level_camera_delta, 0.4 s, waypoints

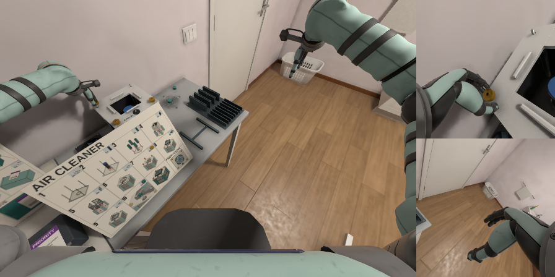R 322 295 518, 0 100 -3, 54 3 84, 69, tips 12 -2 104, 18 80 105, 3 80 105. L -499 431 490, 1 100 0, 57 -1 -82, 34, tips 13 -17 104, 17 -63 105, 3 -63 105. Base. Head 0 52. Camera 620, 0 82 57, 100 0 0

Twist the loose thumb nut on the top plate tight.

R500500500500500500501t500500500i500501500m500501500 L499499501499409501501t500500500m500500500 B500500500 E500499
